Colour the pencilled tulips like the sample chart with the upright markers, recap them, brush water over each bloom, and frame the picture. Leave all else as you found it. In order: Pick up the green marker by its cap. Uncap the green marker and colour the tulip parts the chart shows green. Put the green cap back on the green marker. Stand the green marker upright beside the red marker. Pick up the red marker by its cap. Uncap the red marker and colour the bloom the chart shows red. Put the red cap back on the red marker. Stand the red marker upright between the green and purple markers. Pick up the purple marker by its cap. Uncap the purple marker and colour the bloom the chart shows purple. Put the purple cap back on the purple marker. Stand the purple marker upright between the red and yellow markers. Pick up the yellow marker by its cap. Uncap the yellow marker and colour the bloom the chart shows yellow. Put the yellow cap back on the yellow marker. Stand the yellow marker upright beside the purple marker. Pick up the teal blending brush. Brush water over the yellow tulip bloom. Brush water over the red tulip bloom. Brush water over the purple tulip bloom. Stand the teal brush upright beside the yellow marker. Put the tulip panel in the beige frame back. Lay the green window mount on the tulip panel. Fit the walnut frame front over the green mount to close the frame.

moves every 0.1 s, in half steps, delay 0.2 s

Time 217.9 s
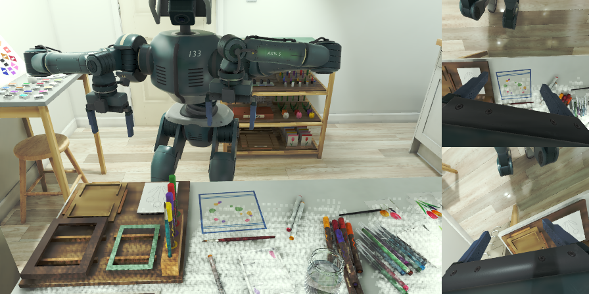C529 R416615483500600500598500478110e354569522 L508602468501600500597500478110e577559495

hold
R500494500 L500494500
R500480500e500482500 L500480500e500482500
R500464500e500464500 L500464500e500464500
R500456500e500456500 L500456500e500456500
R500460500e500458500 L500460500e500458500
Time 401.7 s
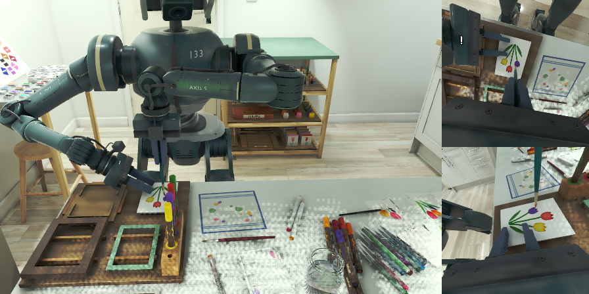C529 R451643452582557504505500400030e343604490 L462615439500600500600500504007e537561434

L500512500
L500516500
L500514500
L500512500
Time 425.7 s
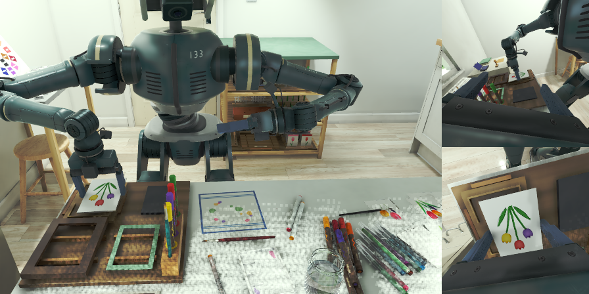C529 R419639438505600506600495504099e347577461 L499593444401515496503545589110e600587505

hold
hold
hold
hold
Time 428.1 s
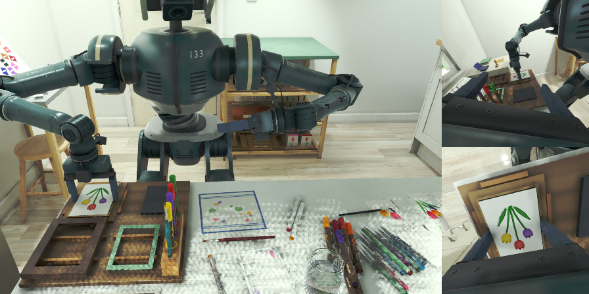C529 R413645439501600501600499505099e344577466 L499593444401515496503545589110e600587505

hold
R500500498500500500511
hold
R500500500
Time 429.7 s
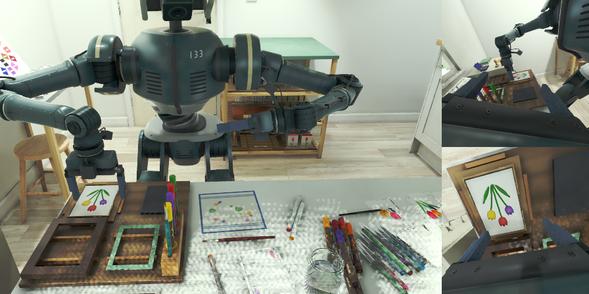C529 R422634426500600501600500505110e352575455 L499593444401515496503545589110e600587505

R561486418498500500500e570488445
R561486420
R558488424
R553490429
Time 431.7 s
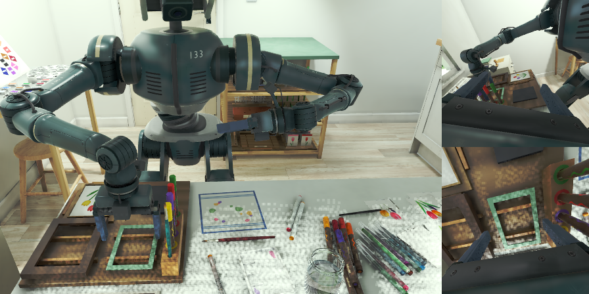C529 R449639395500600500600500504110e385577433 L499593444401515496503545589110e600587505

R502516500
R500506498
hold
hold
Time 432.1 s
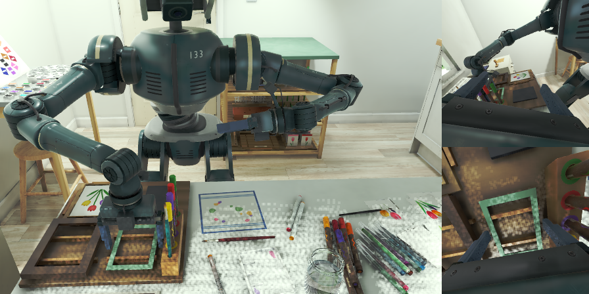C529 R450645395500600500600500504110e387580433 L499593444401515496503545589110e600587505

R500500500500500500496
hold
R500500500500500500496
hold
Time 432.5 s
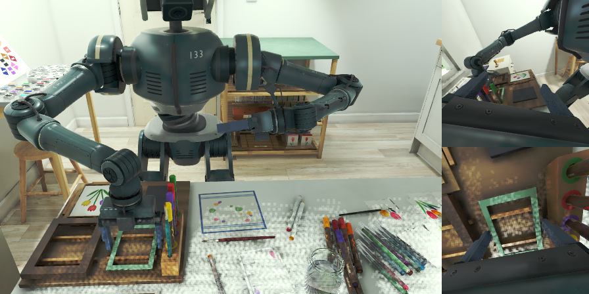C529 R450645395500600500600500504106e387580433 L499593444401515496503545589110e600587505

R500500500500500500496
hold
R500500500500500500496
hold
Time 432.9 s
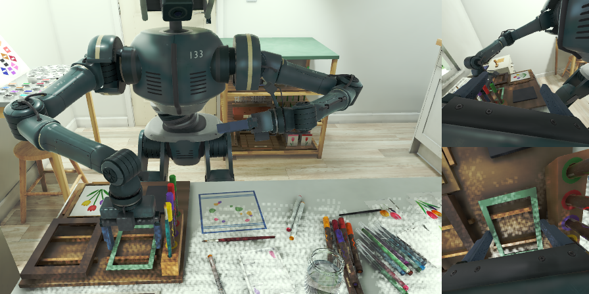C529 R450645395500600500600500504100e387580433 L499593444401515496503545589110e600587505

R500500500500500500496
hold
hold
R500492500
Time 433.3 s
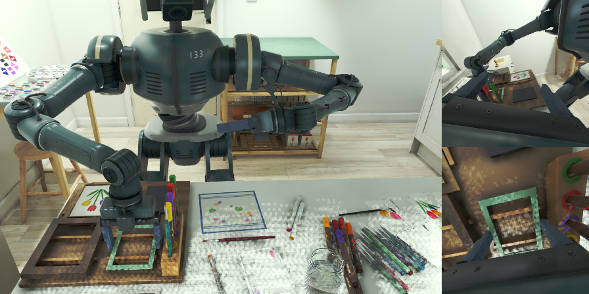C529 R450645395500600500600500504099e387580433 L499593444401515496503545589110e600587505

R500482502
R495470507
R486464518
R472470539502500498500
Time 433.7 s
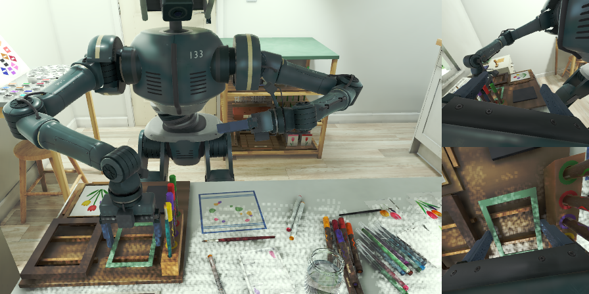C529 R450643395500600500600500505099e386579433 L499593444401515496503545589110e600587505

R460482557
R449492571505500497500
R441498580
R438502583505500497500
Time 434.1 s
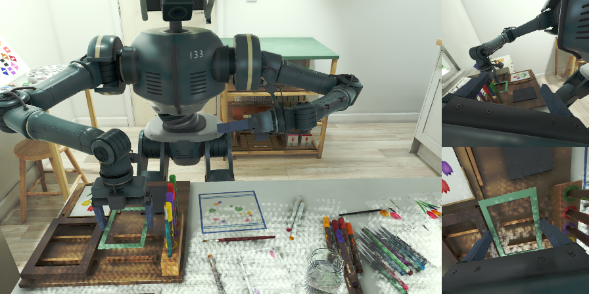C529 R443637405501600501600499504100e378577436 L499593444401515496503545589110e600587505

R441502582507500497500
R443502580
R445504579504500499500
R451508570
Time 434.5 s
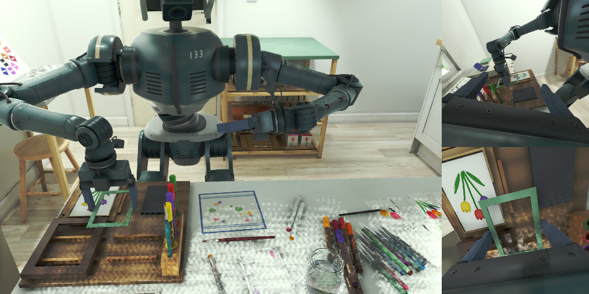C529 R430637422504600504600496504099e361577446 L499593444401515496503545589110e600587505

R458510557
R472510539
R483508523502500500500
R492504509
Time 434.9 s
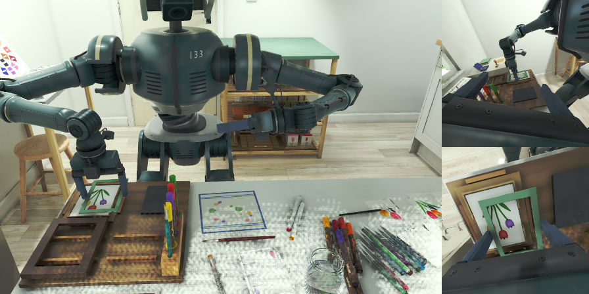C529 R421638436504600505600496504099e350577458 L499593444401515496503545589110e600587505

hold
hold
hold
R500500500
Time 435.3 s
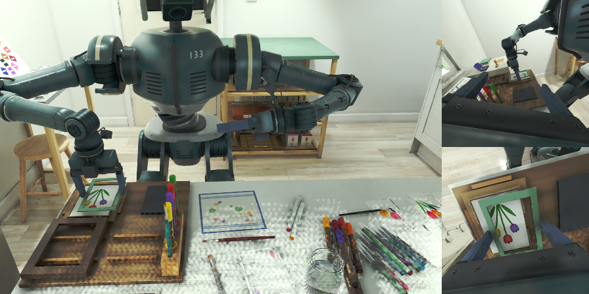C529 R419639438504600506600496504099e347577461 L499593444401515496503545589110e600587505

hold
hold
R483506505
R468512508
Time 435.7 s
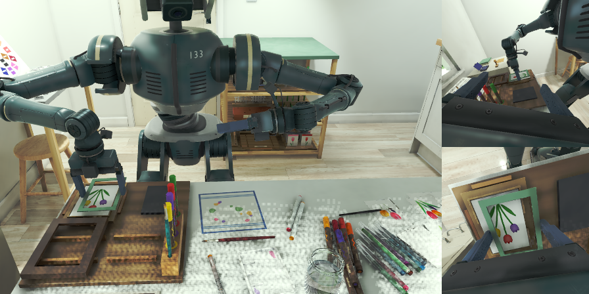C529 R419639438504600506600496504099e347577461 L499593444401515496503545589110e600587505

R470514508
R480514506
R489512502
R496508499
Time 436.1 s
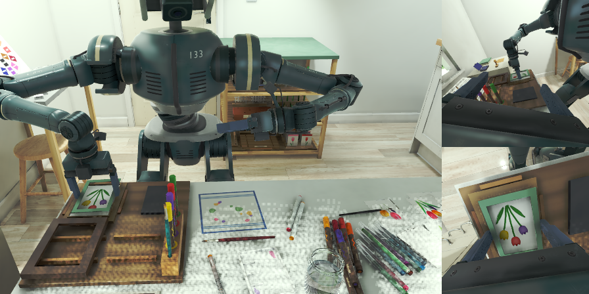C529 R414641440504600506600495504099e344577466 L499593444401515496503545589110e600587505

R495506493
R492504490
R495504495498500502500
R497506495493500505500
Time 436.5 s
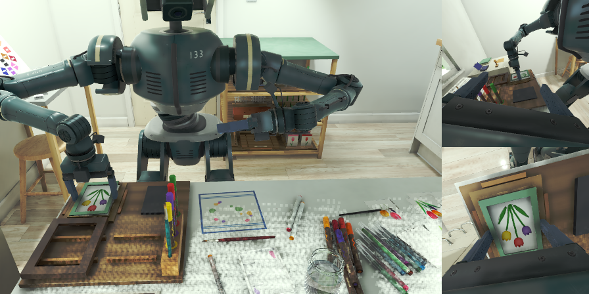C529 R413643439504600506600496504099e344577467 L499593444401515496503545589110e600587505

R499508496490500508500
R498508498493500507500
R498504498495500503500
hold
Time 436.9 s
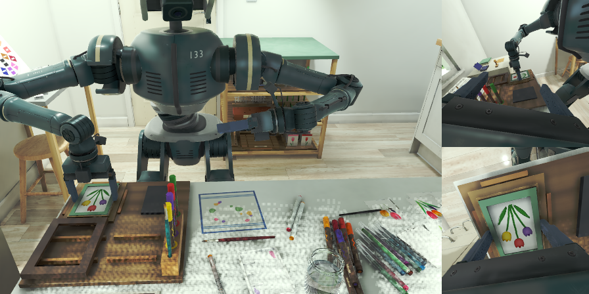C529 R413644439500600502600499505099e344578466 L499593444401515496503545589110e600587505

hold
R498502498498500500511
hold
hold
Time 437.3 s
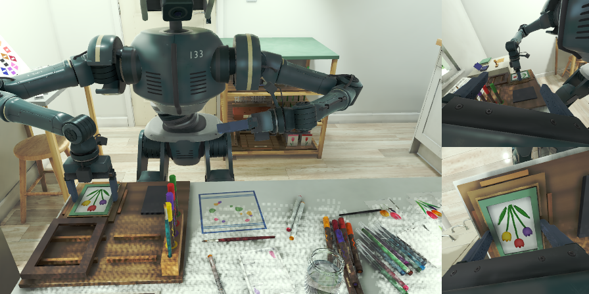C529 R413644439500600500600500505100e344578466 L499593444401515496503545589110e600587505

hold
hold
R500492500
R500480498
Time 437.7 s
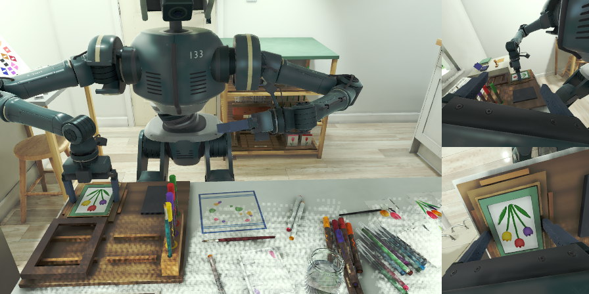C529 R412645439500600500600500505110e344578466 L499593444401515496503545589110e600587505

R504466493e501484494
R506456481502500500496e509480484
R515458456e519482467
R522464431500500500496
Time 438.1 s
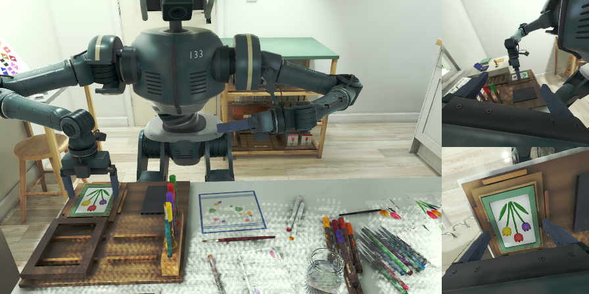C529 R413639438500600500600500505110e344576466 L499592444401515496503545589110e600587505

R530470414
R531474404500500500496
R532476402
R532476402498500500496
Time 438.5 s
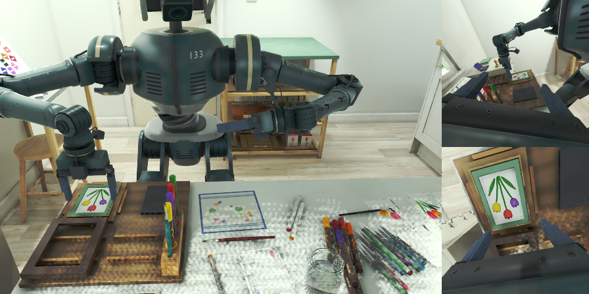C529 R418632422500600500600500505099e350573457 L499593444401515496503545589110e600587505

R531476406
R528478414498500500496
R519484435
R513490458498500500496
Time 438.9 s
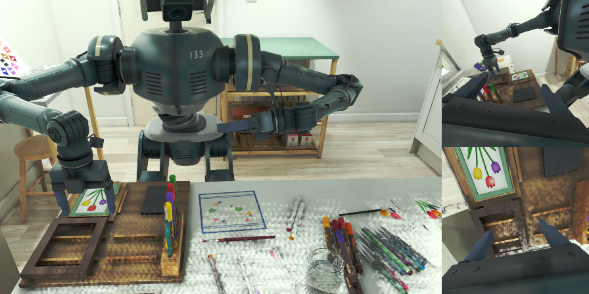C529 R424627402500600501600500505091e362572445 L499593444401515496503545589110e600587505

R506496481
R501500494500500500496
hold
R500502500500502500496
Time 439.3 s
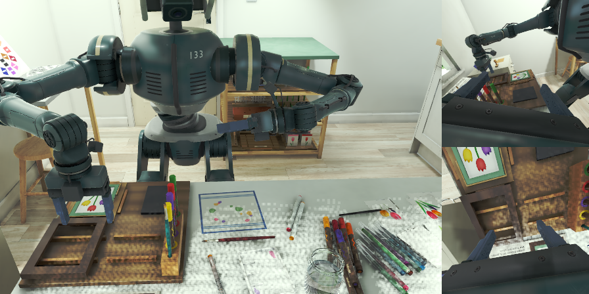C529 R427625394500600500600500505083e368571440 L499593444401515496503545589110e600587505

hold
R500500500500500500496
hold
R500500500500500500496
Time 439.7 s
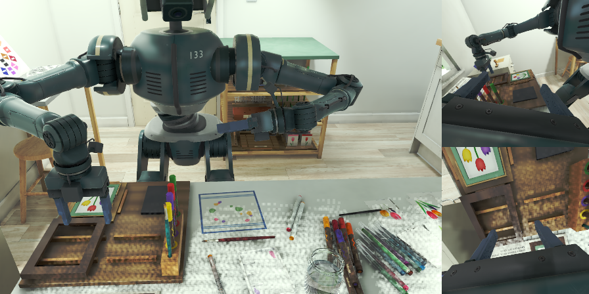C529 R427625394500600500600500504075e369571440 L499593444401515496503545589110e600587505

hold
R500500500500500500496
hold
R500500500500500500496
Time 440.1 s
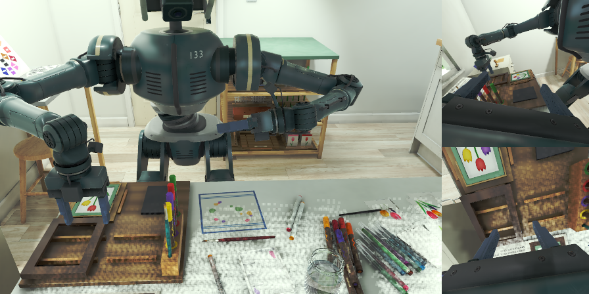C529 R427625394500600500600500504067e369571440 L499593444401515496503545589110e600587505

hold
R500500500500500500496
hold
R500500500500500500496
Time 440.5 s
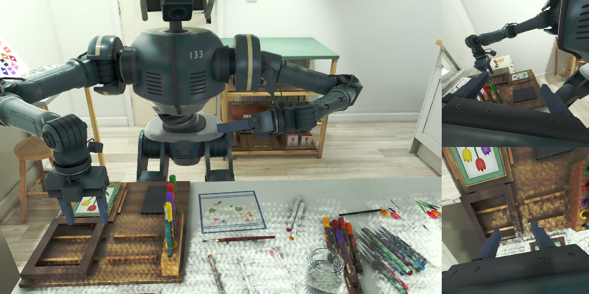C529 R427625394500600500600500504059e369571440 L499593444401515496503545589110e600587505

hold
R500500500500500500496
hold
R500500500500500500494
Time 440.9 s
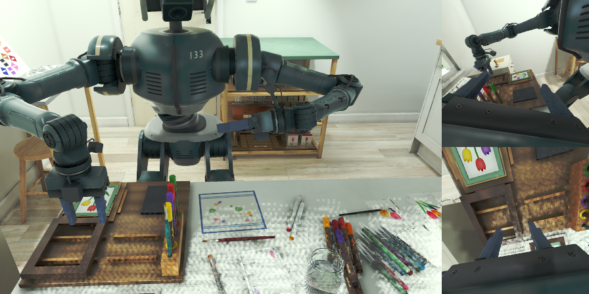C529 R427625394500600500600500504051e369571440 L499593444401515496503545589110e600587505

R498508502
R498520502
R498540502
R498558500
